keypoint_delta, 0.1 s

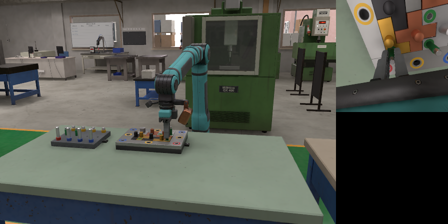R -10 417 1185, 0 100 0, 18 0 98, 11. Camera 1331, 0 26 97, 100 1 0

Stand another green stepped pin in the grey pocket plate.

R500503500501500504499500496
